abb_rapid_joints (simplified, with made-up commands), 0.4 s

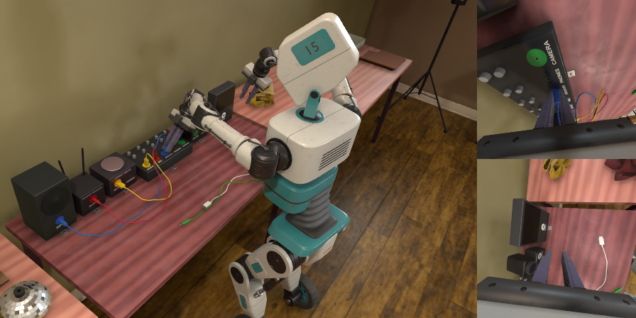R joints 116 38 -99 104 -87 83 -34, 516 -150 252, 35 0 -93, -92 -18 -35, 26. L joints 92 1 -119 42 85 -97 -49, 598 228 78, -1 61 -79, -100 -2 0, 13. Torso joints 322. Base. Camera -583 1074 1180, 52 -59 -61, -68 -72 11
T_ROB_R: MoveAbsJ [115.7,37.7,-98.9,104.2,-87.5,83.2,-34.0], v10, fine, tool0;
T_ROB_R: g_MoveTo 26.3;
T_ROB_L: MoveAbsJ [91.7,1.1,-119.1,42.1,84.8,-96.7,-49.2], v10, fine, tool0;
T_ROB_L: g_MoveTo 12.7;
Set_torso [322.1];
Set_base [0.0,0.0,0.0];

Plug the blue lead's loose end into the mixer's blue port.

T_ROB_R: MoveAbsJ [115.6,37.3,-98.9,103.6,-87.4,83.2,-34.3], v10, fine, tool0;
T_ROB_L: MoveAbsJ [90.0,1.1,-118.6,40.6,85.1,-95.4,-50.1], v30, fine, tool0;
T_ROB_L: g_MoveTo 0.0;
